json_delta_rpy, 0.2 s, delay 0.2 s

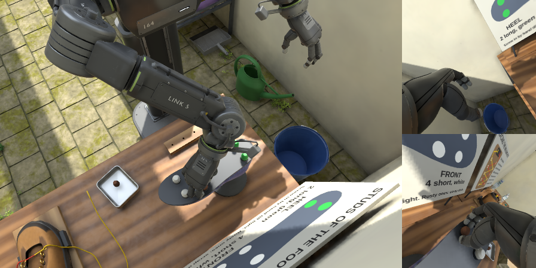R 591 -162 195, 0 0 -100, 37 -93 0, 24, tips 12 21 105, 20 58 105, 5 58 105, -9 34 55, -18 33 50. L 450 207 286, 0 0 -100, -95 -32 0, 53, tips 13 -7 104, 20 -72 106, 5 -72 105, -8 -34 55, -18 -33 50. Base. Camera 762 -246 864, -39 20 -90, 52 86 -4

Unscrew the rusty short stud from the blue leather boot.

{"right": {"position": {"x": 0.0, "y": -0.1, "z": -0.8}, "rotation": {"roll": 0.0, "pitch": 0.0, "yaw": 13.9}, "grip": 0.13, "thumb": {"thumb_x": 0.5, "thumb_y": 2.9, "thumb_z": -0.9}, "index": {"index_x": 0.0, "index_y": -0.9, "index_z": 0.0}, "middle": {"middle_x": 0.0, "middle_y": -1.3, "middle_z": -0.4}}}
